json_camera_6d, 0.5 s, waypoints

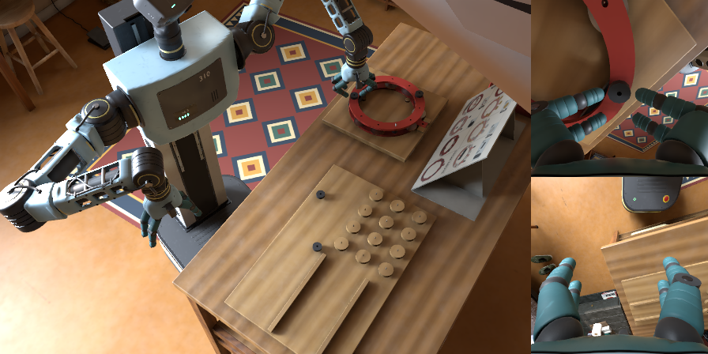R -228 110 1217, 7 58 81, 78 -54 32, 112, tips 19 -66 131, 19 66 131, -19 66 131, -19 -66 131. L 287 -272 1637, 8 58 81, -100 7 5, 33, tips 19 25 109, 19 -25 109, -19 -24 109, -19 24 109. Base. Camera 1248, -7 -58 -81
{"right": {"position": [-0.228, 0.110, 1.217], "rotation": [-0.619, -0.611, 0.492, 0.782, -0.537, 0.317], "gripper": 0.112, "thumb": [0.019, -0.066, 0.131], "index": [0.019, 0.066, 0.131], "middle": [-0.019, 0.066, 0.131], "ring": [-0.019, -0.066, 0.131]}, "left": {"position": [0.287, -0.272, 1.637], "rotation": [0.027, 0.810, -0.586, -0.996, 0.069, 0.049], "gripper": 0.033, "thumb": [0.019, 0.025, 0.109], "index": [0.019, -0.025, 0.109], "middle": [-0.019, -0.024, 0.109], "ring": [-0.019, 0.024, 0.109]}, "base": [0.000, 0.000, 0.000]}

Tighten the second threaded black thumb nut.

{"right": {"position": [-0.228, 0.110, 1.217], "rotation": [-0.619, -0.611, 0.493, 0.782, -0.538, 0.315], "gripper": 0.112, "thumb": [0.019, -0.066, 0.131], "index": [0.019, 0.066, 0.131], "middle": [-0.019, 0.066, 0.131], "ring": [-0.019, -0.066, 0.131]}, "left": {"position": [0.269, -0.258, 1.630], "rotation": [0.986, 0.077, -0.145, -0.146, 0.815, -0.561], "gripper": 0.033, "thumb": [0.019, 0.025, 0.109], "index": [0.019, -0.024, 0.109], "middle": [-0.019, -0.024, 0.109], "ring": [-0.019, 0.024, 0.109]}, "base": [0.000, 0.000, 0.000]}
